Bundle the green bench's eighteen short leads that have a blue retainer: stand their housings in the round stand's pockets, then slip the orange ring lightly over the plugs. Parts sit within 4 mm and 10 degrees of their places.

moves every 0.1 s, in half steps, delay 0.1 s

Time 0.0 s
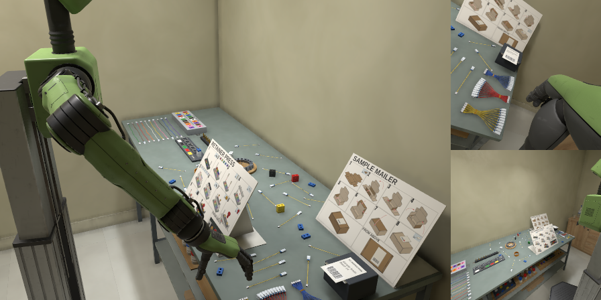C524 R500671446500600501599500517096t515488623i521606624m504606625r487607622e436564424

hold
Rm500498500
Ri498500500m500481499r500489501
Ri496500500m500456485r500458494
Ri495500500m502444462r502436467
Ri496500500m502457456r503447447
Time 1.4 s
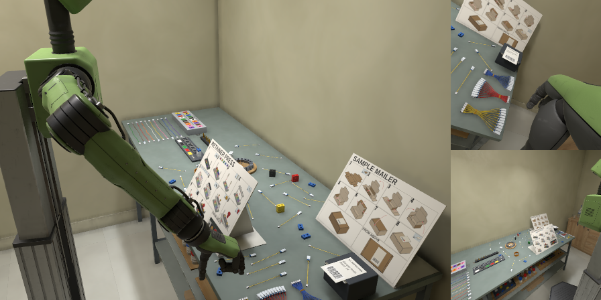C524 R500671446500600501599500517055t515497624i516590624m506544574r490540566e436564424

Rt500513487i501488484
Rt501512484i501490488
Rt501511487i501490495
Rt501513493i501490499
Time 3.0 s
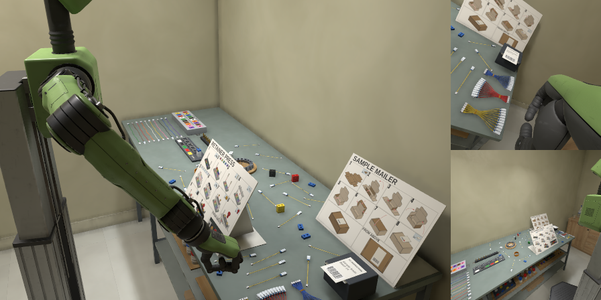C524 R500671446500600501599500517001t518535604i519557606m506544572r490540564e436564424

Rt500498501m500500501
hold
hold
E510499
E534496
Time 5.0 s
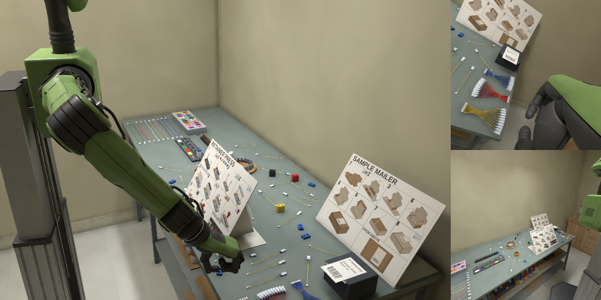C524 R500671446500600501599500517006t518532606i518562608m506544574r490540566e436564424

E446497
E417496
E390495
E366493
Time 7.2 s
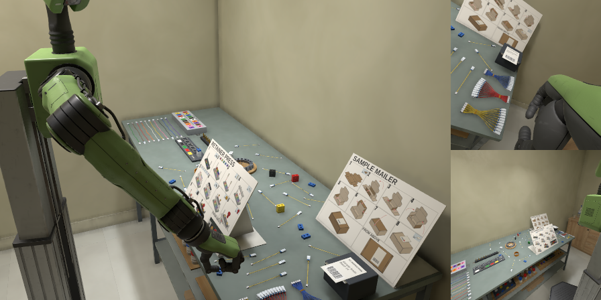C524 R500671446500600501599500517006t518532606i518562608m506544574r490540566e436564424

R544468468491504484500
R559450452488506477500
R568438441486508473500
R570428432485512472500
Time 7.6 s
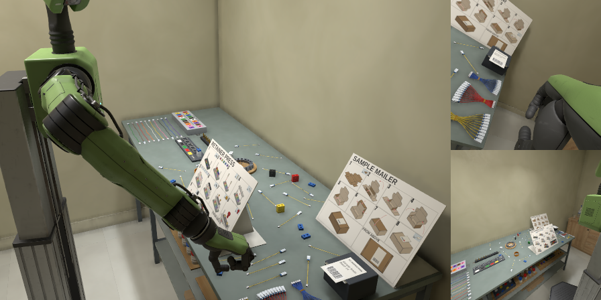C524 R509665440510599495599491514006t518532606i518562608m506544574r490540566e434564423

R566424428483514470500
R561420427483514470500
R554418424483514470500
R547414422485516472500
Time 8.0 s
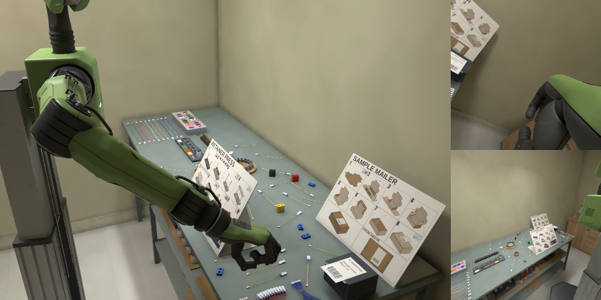C524 R524649424529594482596472508006t518532606i518562608m506544574r490540566e429565421

R540414419485518472500
R533414417484520475500
R525414415484522475500
R518414413487526475500
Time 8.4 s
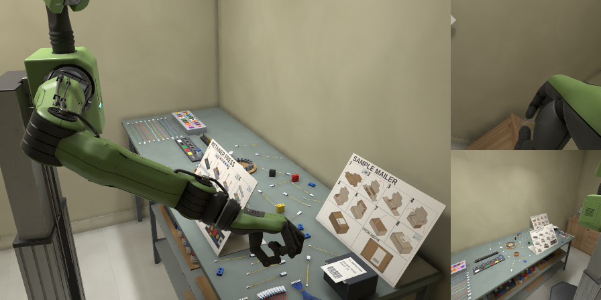C524 R533630406544584467589454500006t518532606i518562608m506544574r490540566e425569419

R510414411488528477500
R502416407488528477500
R493422404489530478500
R482428400493534480500
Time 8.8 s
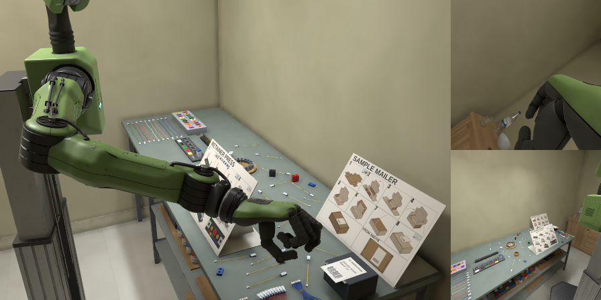C524 R536611386549572451578439488006t518532606i518562608m506544574r490540566e422574419

R475432397496538481500
R465442394500542483500
R460456393507546485500
R459476402516548491500
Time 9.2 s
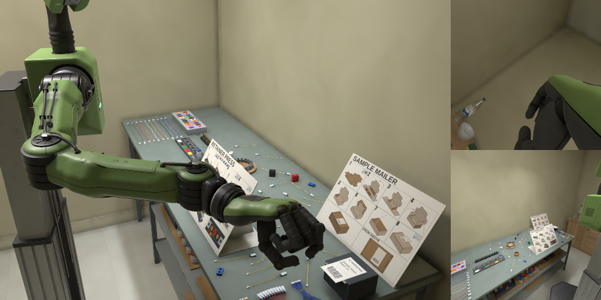C524 R530598363543564436564429471006t518532606i518562608m506544574r490540566e422582419

R464498420526546496500
R479518454536538501500
R493532487539528506500
R511532515537514507500
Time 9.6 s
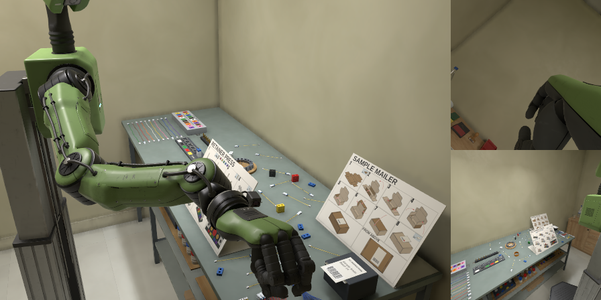C524 R524597347526572436548433444006t518532606i518562608m506544574r490540566e437592427

R522526531532506507500
R520514528521500505500
hold
R498500501
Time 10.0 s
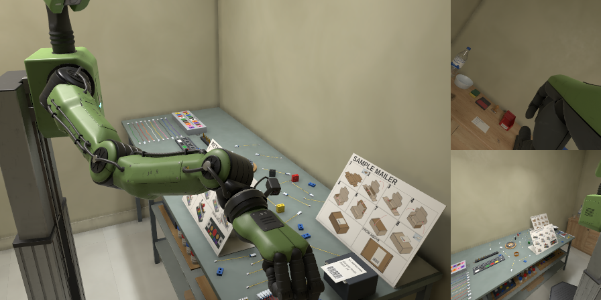C524 R527604351517588455545453424006t518532606i518562608m506544574r490540566e449590433

R497500500
hold
B500500502
B500500507
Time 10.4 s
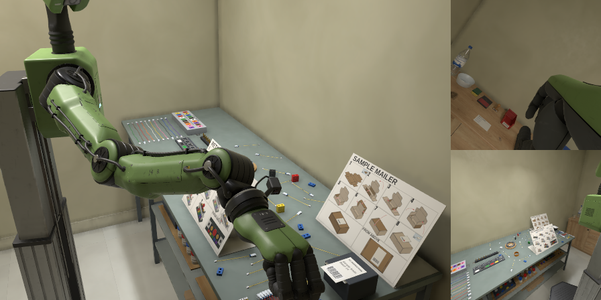C524 R527604352516588456546454424006t518532606i518562608m506544574r490540566e449590434

B500500513
B500500520
B500500526
R502498503 B500500532
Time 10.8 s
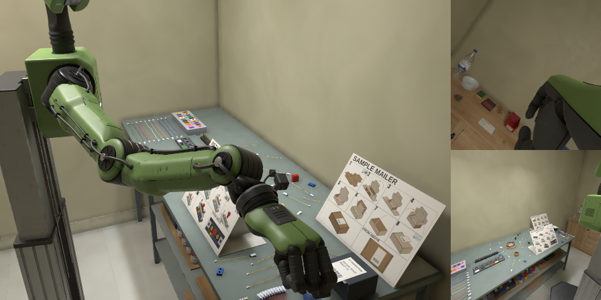C524 R533604357518588457548454425006t518532606i518562608m506544574r490540566e453590436

B500500537
B500500542
R500500504 B500500547
B500500552
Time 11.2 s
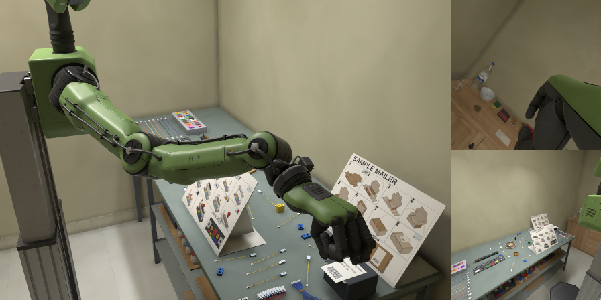C524 R552604375522588459556454431006t518532606i518562608m506544574r490540566e463590445

B500500557
B500500562
B500500566
R501498502 B500500569
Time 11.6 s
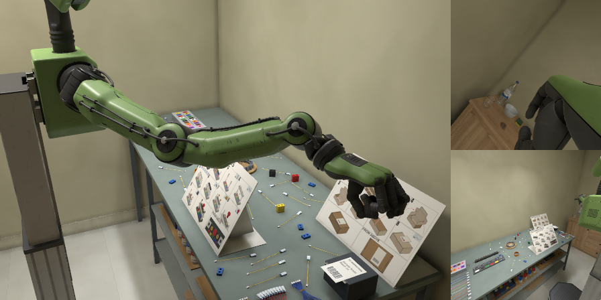C524 R574604402528588463565454440006t518532606i518562608m506544574r490540566e478590461

B500500572
B500500576
R499500504 B500500579
B500500582
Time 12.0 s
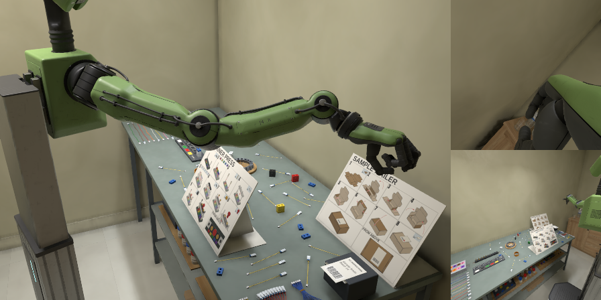C524 R601604453536588470578454457006t518532606i518562608m506544574r490540566e492590485

B500500584
B500500585
R500498500 B500500586
B500500587
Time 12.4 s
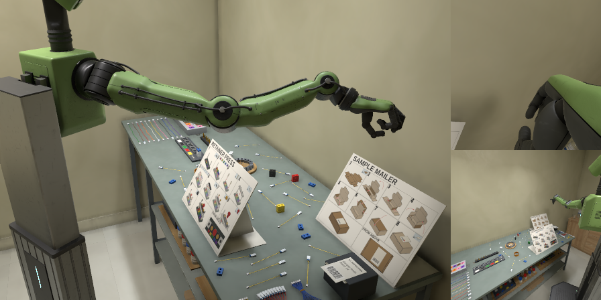C524 R615604512542588480586454477006t518532606i518562608m506544574r490540566e502590515

B500500588
B500500588
B500500587
R497498501 B500500586
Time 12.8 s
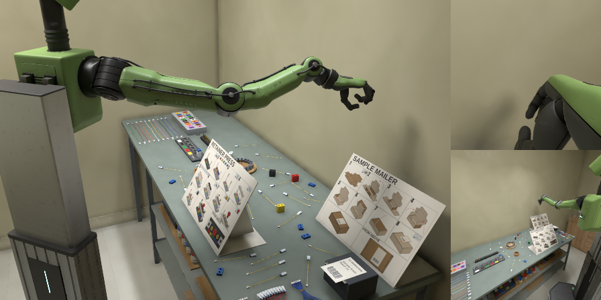C524 R614604574546588492589454500006t518532606i518562608m506544574r490540566e504590549

B500500585
B500500583
B500500581
B500500578
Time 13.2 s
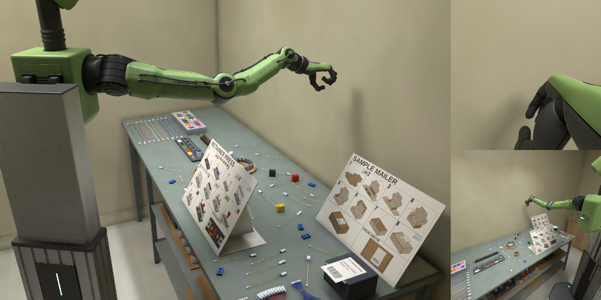C524 R598604633547588504586454523006t518532606i518562608m506544574r490540566e498590580

B500500575
B500500572
R501498499 B500500568
B500500564
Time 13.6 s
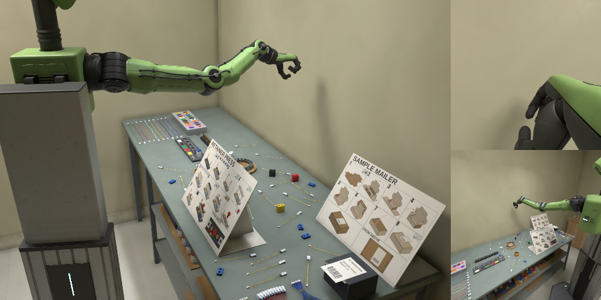C524 R571604681545588514579454541006t518532606i518562608m506544574r490540566e486590607

B500500560
B500500555
B500500550
R501500497 B500500545
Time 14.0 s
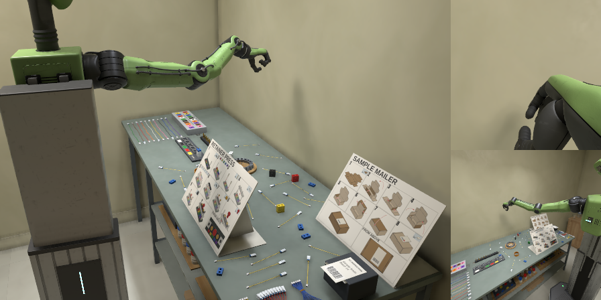C524 R546604710542588521571454554006t518532606i518562608m506544574r490540566e472590626

B500500540
B500500535
R502498499 B500500529
B500500523
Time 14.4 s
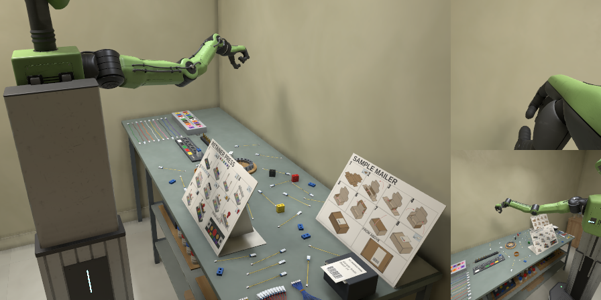C524 R520604733539588526563454563006t518532606i518562608m506544574r490540566e460590637

B500500517
R503500497 B500500511
hold
B505500496
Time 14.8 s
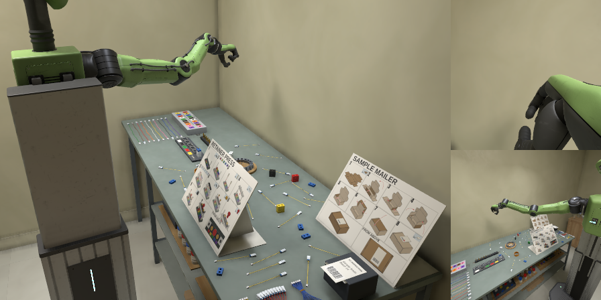C524 R509604740537588528559454566006t518532606i518562608m506544574r490540566e455590641

B516500486
B530499474
R496502508 B542499463
R497504510 B552498456
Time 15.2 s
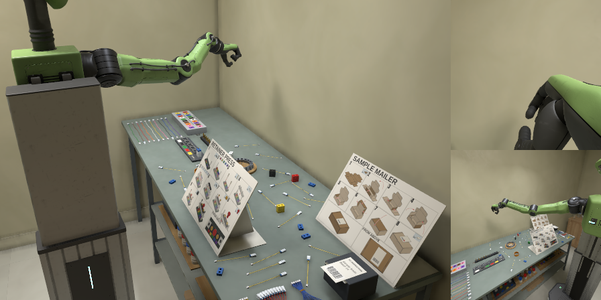C524 R515604739538588527562454564006t518532606i518562608m506544574r490540566e456590644

R500504506 B559497450
R502502499500500500500 B563497445
R503500496 B564497446
B562497448
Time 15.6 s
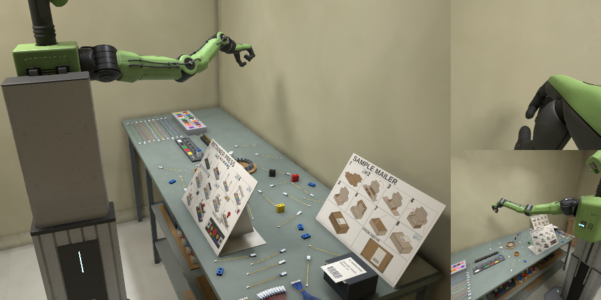C524 R532604740542588521570454554006t518532606i518562608m506544574r490540566e461590653

R500500500 B556497452
B548498459
B537499469
R499496496 B525499479
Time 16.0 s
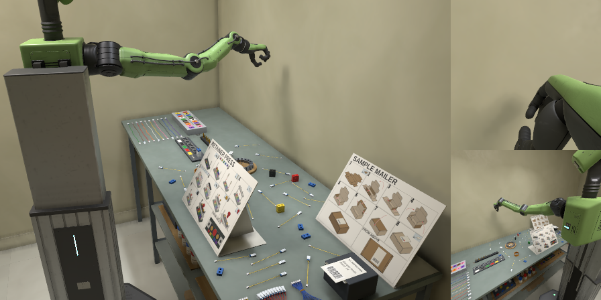C524 R550605739544588515577454544006t518532606i518562608m506544574r490540566e467590662

B512499490
R496496495
hold
hold
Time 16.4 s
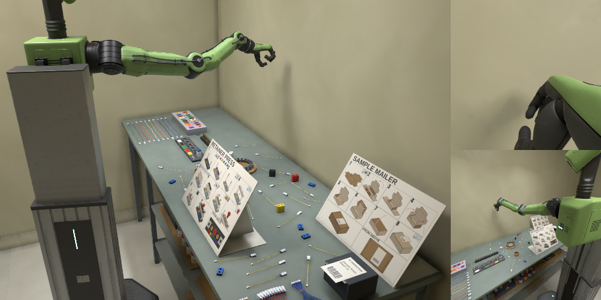C524 R555604738545588513579454541006t518532606i518562608m506544574r490540566e468590665

hold
hold
hold
hold
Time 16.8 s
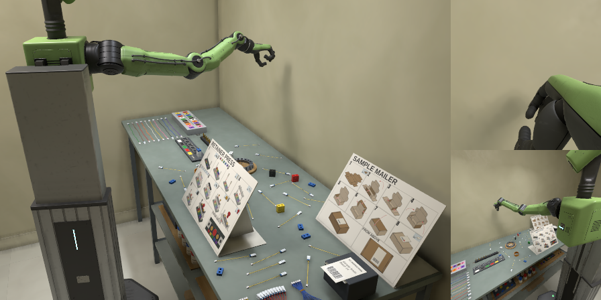C524 R555604738545588513579454541006t518532606i518562608m506544574r490540566e468590665

hold
R499500498 B500500500
R500504500
R498512501e500512500
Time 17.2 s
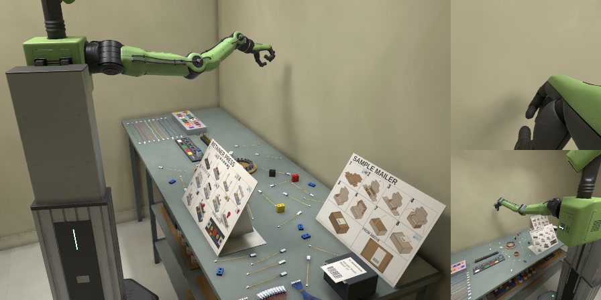C524 R555604737545588513579454541006t518532606i518562608m506544574r490540566e468590665

R498518501e500520500
R500524500e500526500
R500528500e500530500
R500536500e500538500
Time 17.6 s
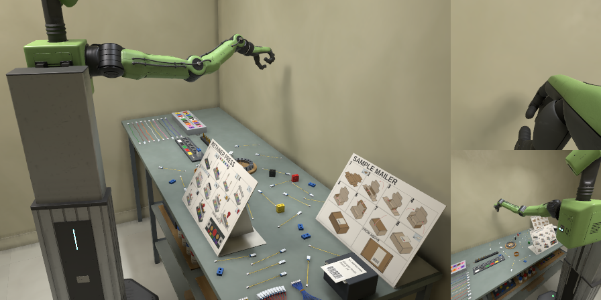C524 R555608738545588513579454541006t518532606i518562608m506544574r490540566e468593665

R500542500e500542500
R500548500e500546500
R500554500e499548498
R497550500e499546498
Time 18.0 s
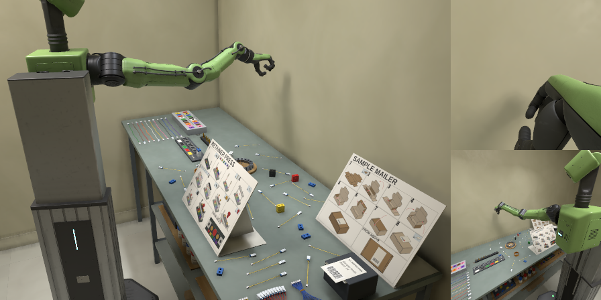C524 R555617738545588514579454541006t518532606i518562608m506544574r490540566e468602665

R497542500e500542500
R499538498e500540500
R500538500e500540500
R500540500e500540500
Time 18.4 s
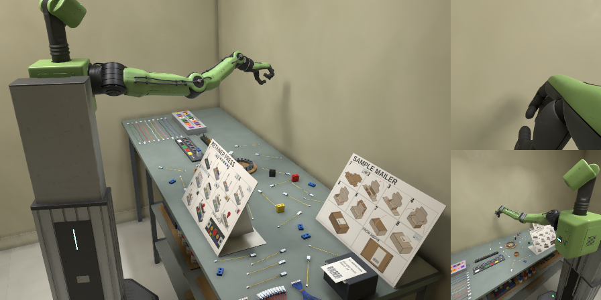C524 R555627738545588513579454541006t518532606i518562608m506544574r490540566e468612665

R500540500e500540500
R499540498e500542500
R499542498e500544500
R500542500e500544500
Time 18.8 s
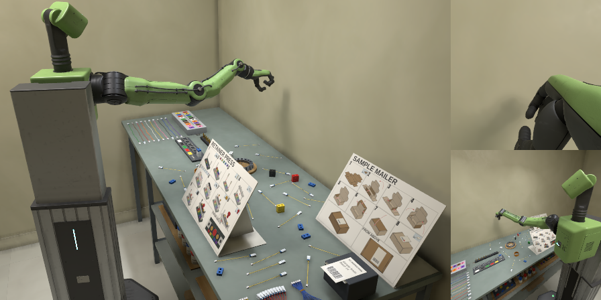C524 R555636738545588513579454541006t518532606i518562608m506544574r490540566e468620665

R500542500e500542500
R498540501e500542500
R497544500e500544500
R499542498e500544500
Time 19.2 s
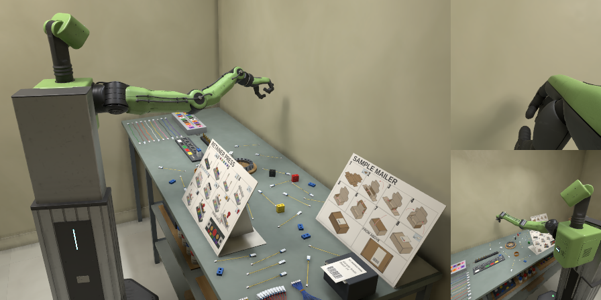C524 R555645738545588513579454541006t518532606i518562608m506544574r490540566e468630665

R500544500e500544500
R500542500e500542500
R498540501e500542500
R499542498e500542500
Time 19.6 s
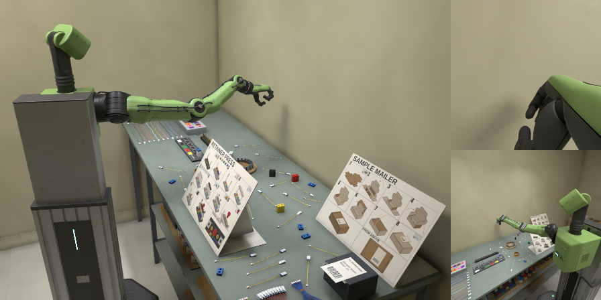C524 R555655738545588513579454541006t518532606i518562608m506544574r490540566e468639665

R500542500e500542500
R500540500e500542500
R500542500e500544500
R499546498e500546500
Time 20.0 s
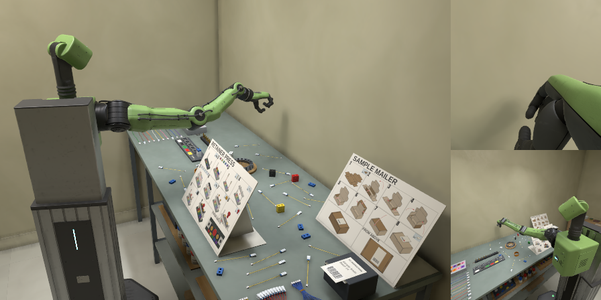C524 R555664738545588513579454541006t518532606i518562608m506544574r490540566e468648665

R499546498e500546500
R500544500e500544500
R500540500e500542500
R498542501e500542500
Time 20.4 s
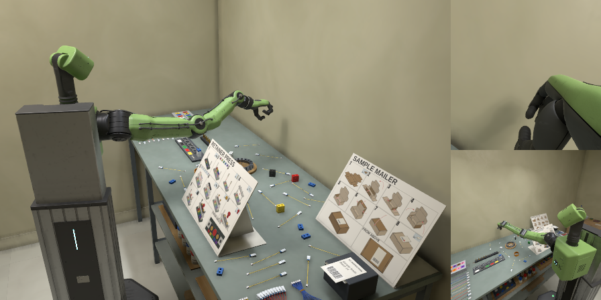C524 R555672738545588513579454541006t518532606i518562608m506544574r490540566e468658665

R497540500e500542500
R500542500e500542500
R500540500e500542500
R500540500e500542500
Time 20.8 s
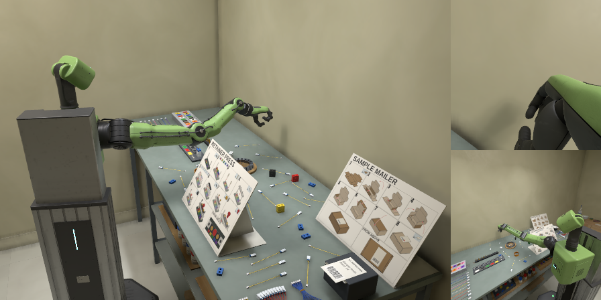C524 R555681738545588513579454541006t518532606i518562608m506544574r490540566e468667665

R499544498e500544500
R499544498e500544500
R500542500e500542500
R500540500e500540500
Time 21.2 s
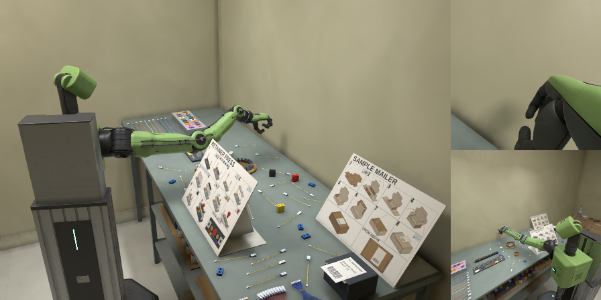C524 R555692738545588513579454541006t518532606i518562608m506544574r490540566e468676665

R498538501e500540500
R498536501e500540500
R500530500e501538502
R500524500e501530502
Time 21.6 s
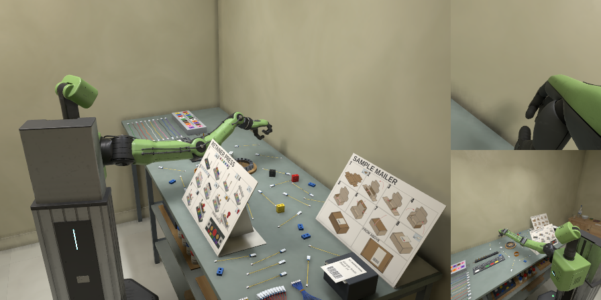C524 R555699738545588513579454541006t518532606i518562608m506544574r490540566e468685665

R499516498e500520500
R499510498e500512500
R500504500
hold
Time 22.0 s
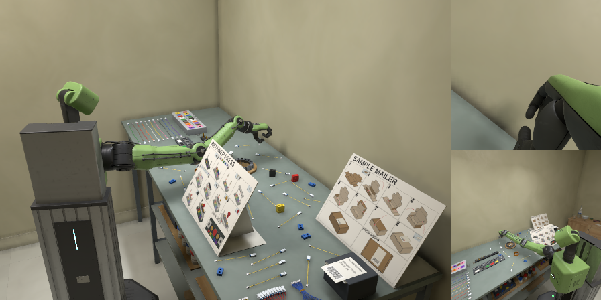C524 R555704738545588513579454541006t518532606i518562608m506544574r490540566e468690665

hold
hold
hold
R500506500
R500512500e500512500
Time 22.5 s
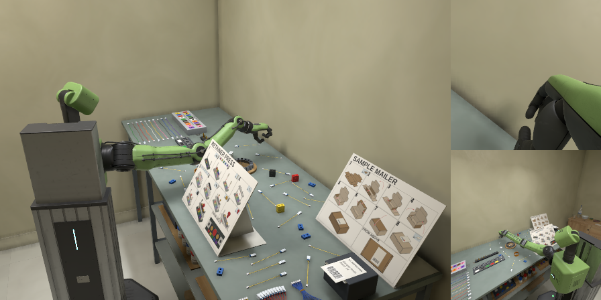C524 R555704738545588514579454541006t518532606i518562608m506544574r490540566e468690665

R498510501
hold
hold
hold
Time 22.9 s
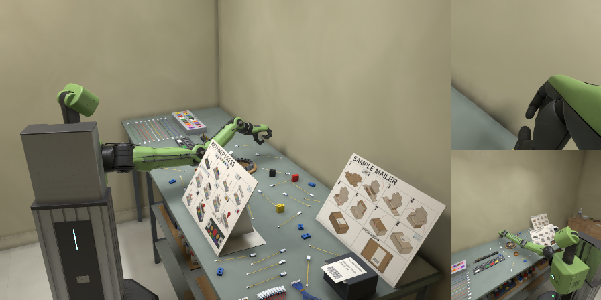C524 R555706738545588514579454541006t518532606i518562608m506544574r490540566e468691665

hold
hold
Rt505502501i499504503m500500502
Rt526515502i497525510m499500516r500499508
Rt543532494i500553506m497531547r498511537
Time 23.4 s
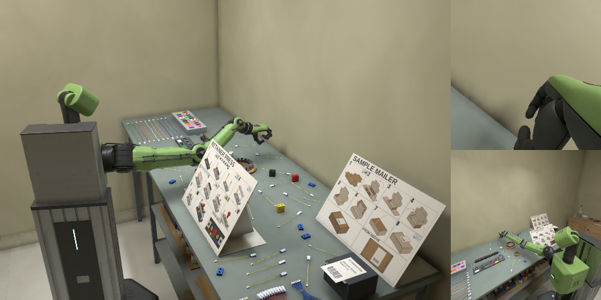C524 R555706738545588514579454541007t520532607i518564610m506543575r490540566e468691665

Rt542548481i508571489m495584543r495555553
Rt521554469i507553483m499605512r493597529
Rt498546469i508526485m501579486r494595495
Rt488528481i505509492m502533481r498549484
